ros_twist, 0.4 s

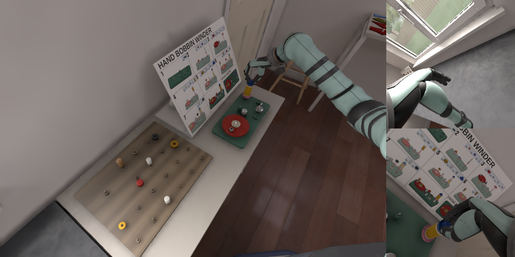R 108 -735 123, 1 1 -100, 73 -69 0, 10, tips 13 27 104, 20 50 105, 6 51 105. L 537 159 318, 0 0 -100, -100 0 0, 81, tips 13 10 103, 18 -89 104, 3 -90 105. Base. Camera 402 -136 612, -7 -60 -79, -100 8 3

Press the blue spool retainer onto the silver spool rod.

right_twist: {linear: {x: 0.000, y: 0.002, z: -0.025}, angular: {x: 0.00, y: 0.00, z: 0.00}}
right_gripper: {position: 0.000}
right_thumb: {thumb_x: -0.001, thumb_y: 0.021, thumb_z: -0.008}
right_index: {index_x: -0.002, index_y: -0.011, index_z: -0.004}
right_middle: {middle_x: -0.002, middle_y: -0.009, middle_z: -0.005}
left_twist: {linear: {x: 0.000, y: 0.001, z: 0.000}, angular: {x: 0.00, y: 0.00, z: 0.00}}
left_gripper: {position: 0.081}
left_thumb: {thumb_x: 0.000, thumb_y: 0.000, thumb_z: 0.000}
left_index: {index_x: 0.000, index_y: 0.000, index_z: 0.000}
left_middle: {middle_x: 0.000, middle_y: 0.000, middle_z: 0.000}
cmd_vel: {linear: {x: 0.000, y: 0.000}, angular: {z: 0.000}}
